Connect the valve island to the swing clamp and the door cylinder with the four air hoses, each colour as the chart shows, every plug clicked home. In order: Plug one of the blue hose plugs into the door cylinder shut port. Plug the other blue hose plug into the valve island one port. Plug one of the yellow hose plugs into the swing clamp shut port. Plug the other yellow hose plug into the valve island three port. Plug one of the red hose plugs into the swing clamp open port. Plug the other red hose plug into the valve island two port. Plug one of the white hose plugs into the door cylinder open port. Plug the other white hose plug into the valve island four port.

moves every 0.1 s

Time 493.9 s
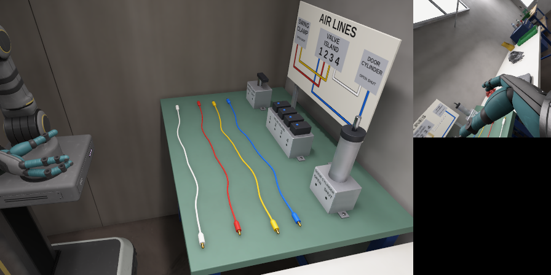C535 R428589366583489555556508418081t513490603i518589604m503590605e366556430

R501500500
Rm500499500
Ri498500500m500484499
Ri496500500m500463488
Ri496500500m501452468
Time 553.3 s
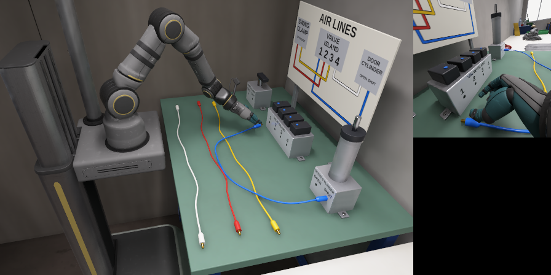C535 R550652495570562534538507408018t512518604i513561605m505537562e472558475

R487510503494487496500
R491514504496492498500
R495515505498496499500
R498510503
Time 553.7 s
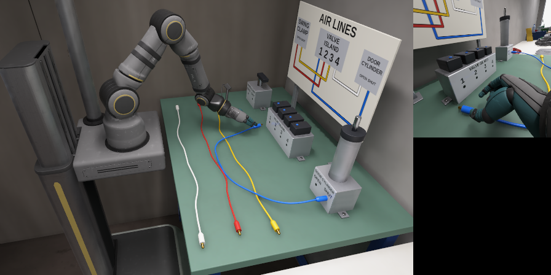C535 R547656496568562539549500413018t512519604i513561605m505537562e473560477

hold
hold
hold
R505503502
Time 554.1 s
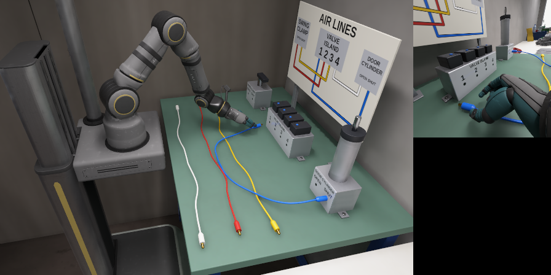C535 R546658497568562539550500413018t512519604i513561605m505537562e473561478

R510507505
R514511507
R513513507
R510513505501499500500
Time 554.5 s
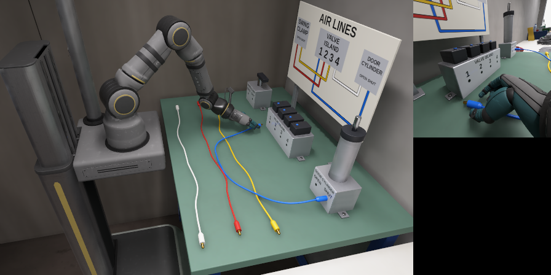C535 R550661499568562539550500413018t512519604i513561605m505537562e476565480

R506511503
hold
R501503500500500500500
hold
Rt500502500i500497500
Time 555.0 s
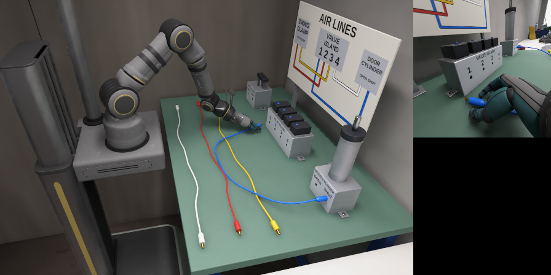C535 R552664500568561540550500413017t513519604i513561605m505537562e478567481

Rt499504500i499495500
hold
Rt499504500i499494500
Rt500504500i500493499
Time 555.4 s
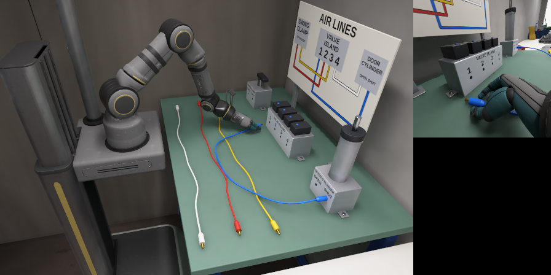C535 R552664500569561540550500413012t513523604i513557606m505537562e478567481

Ri500493499
Rt500503500i501493499
Rt499503500i500495500
Rt499504500
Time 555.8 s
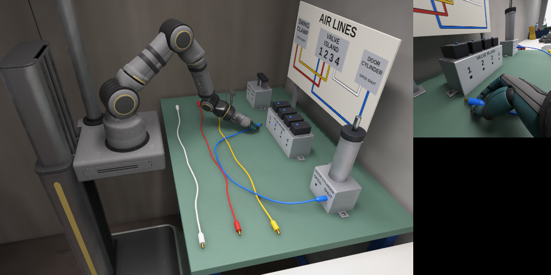C535 R552664500568561540550500413006t514525605i513550605m505537562e478567481

Rt499501500i500499500
Rt500506498i501495498m500500499
Rt500510496i501490496m501500497
Rt500512496i502489496
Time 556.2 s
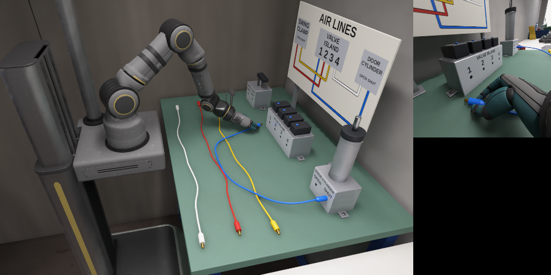C535 R552664500568561540550500413004t514526604i513549605m505537561e478567481

Ri502489496
Rm500500497
Rt500509498i501491497
Rt500511497i501490496m500500497
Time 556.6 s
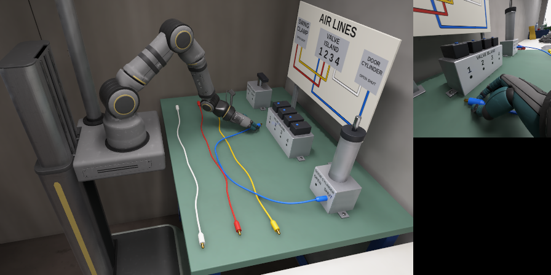C535 R552664500568561540550500413004t514527604i514549605m506537558e478567481

Ri501489496m500500497
R500500499t500513496i502487495
R496498496t501517494i503484493m500500498
R491495494500501501500t501518494i503483493m500500498
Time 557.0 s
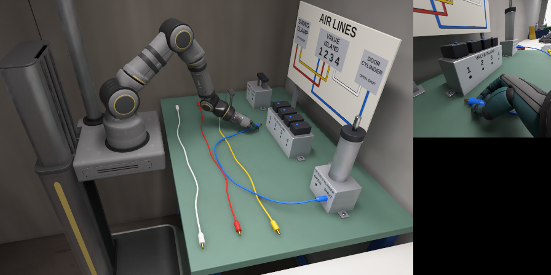C535 R551664500568562540550500413003t514527604i514549605m506537555e478567481

R487491491502504501500t501515495i503486494m500500498
R486489490504508502500t500509497i501491497m500500498
R486487489506511504500t500507498i501493498
R488486489507514505500
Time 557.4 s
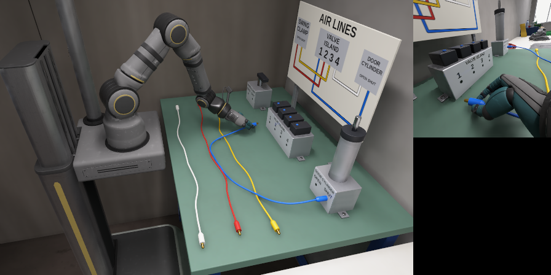C535 R546660496570562536541506409004t513527604i513549605m506537553e475563479

R494484489507515505500t500509497i501491497
R501485489507515505500t500508498i501492497
R510488492506512505500
R516493496505510504500
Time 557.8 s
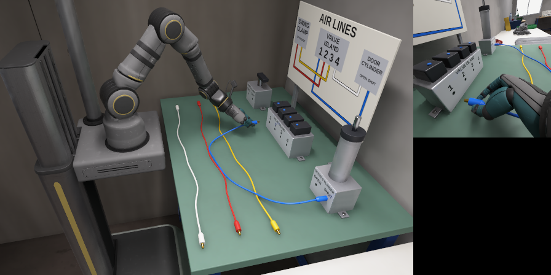C535 R547655493572563529525516404004t513526604i513549605m506537553e472558475

R518498499
R516502501
R511502500
hold
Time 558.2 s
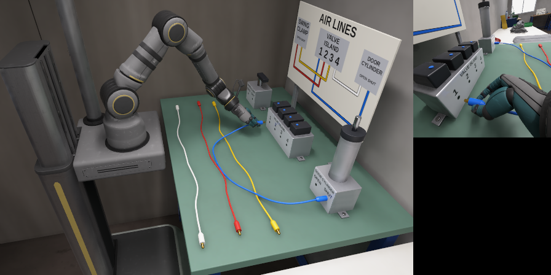C535 R552655493572564527521518404004t513526604i513549605m506537553e474560475

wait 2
R500500500
hold
R501500500
R505500499t502508498i501493498
R508501499
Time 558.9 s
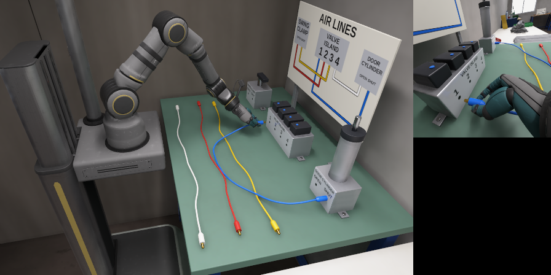C535 R552655493572564528521518404004t513526604i513549605m506537553e475561475

R509501499
R509500500
R507500500
R506500501
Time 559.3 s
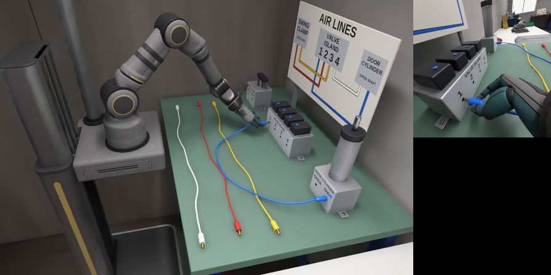C535 R556656493572564528521518404004t514527604i513550605m506537553e476562476

R506499501
R506499502
R506499502
R507500502t501508498i502491497
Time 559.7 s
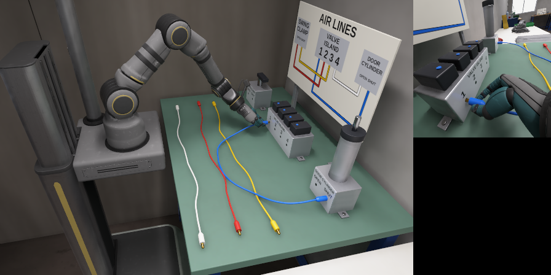C535 R557656494572564527521518404004t513527604i513550605m506537553e477563476

R508500502t502510497i502489496
R506500502t502512496i502487495
Rt502514495i502486494
R504499501t503516495i503484494
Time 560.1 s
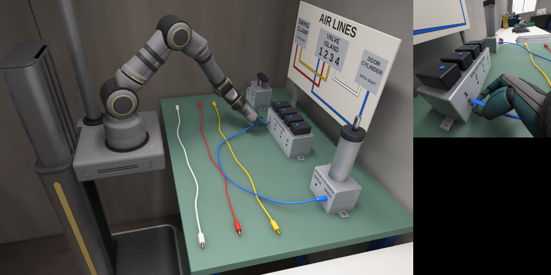C535 R558656494572564527521518404003t513528604i513549605m506537553e477564476

Rt503517494i503482493
hold
Rt504516494
R503500501
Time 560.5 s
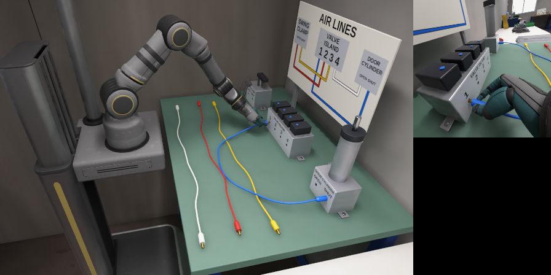C535 R559656494572564527521518404002t512528604i513549605m506537553e477564476

R501500500
R500499499
R500498499
R501497499
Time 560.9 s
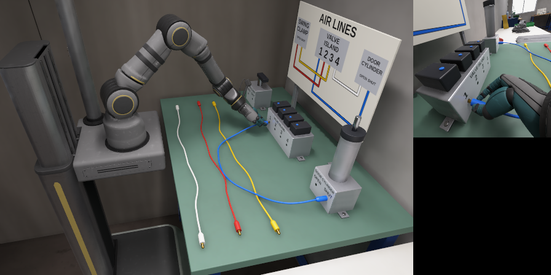C535 R558655494572564528521518404002t513528604i513549605m506537553e477563476

R502497500
R503498500
R505499501
R506499502
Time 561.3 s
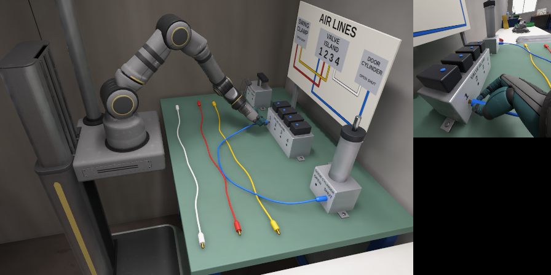C535 R559655494572564527521518404002t513528604i513549605m506537553e477563476

R506500502
R505500502
hold
hold
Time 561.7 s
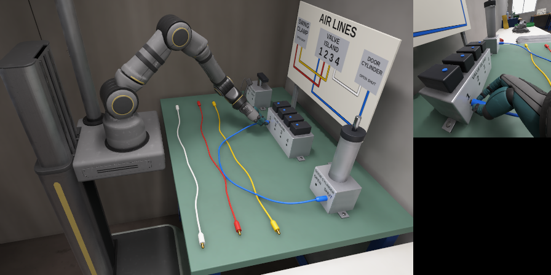C535 R559655494572564527521518404002t513528604i513549605m506537553e477564476

hold
R505499501t506526488i506473485m500500501
R507499502t507536478i509464474
R508499502t507537477i509463473
R509500502t507538477i509463473m500501500
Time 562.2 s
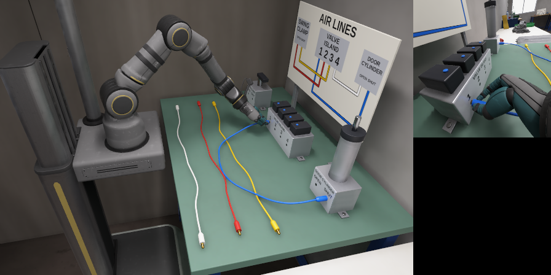C535 R560654494572564527521518404001t512530603i513548605m506537553e478564476

R509500503t508537477
R507503504t504530480i507470477
Rt502525485i506473482
R504504505t495493504i499507503m499499509
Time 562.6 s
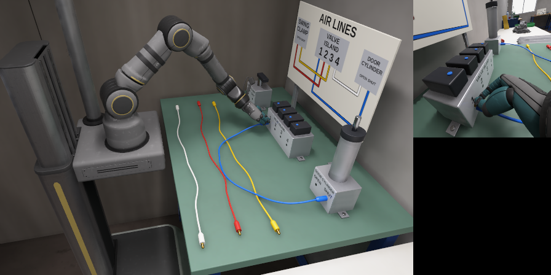C535 R562654494572564527521518404000t517540600i514543603m506538553e478564476

Rt496495505
R504503504
Rt498502501i499505501m500500503
Rt500512495i502487495m501500500
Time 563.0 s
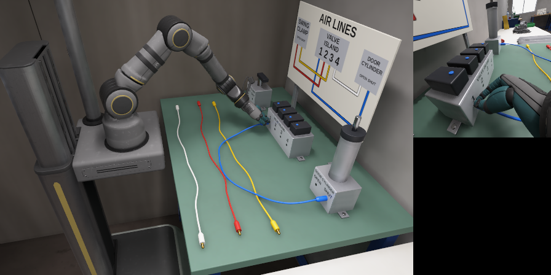C535 R562653495572564527521518404000t514537604i514547605m505537562e478564476

Rt503526485i506472484m500500497
R502501500t506536473i509463472
Rt505533476i508466475
Ri508466475m500500497
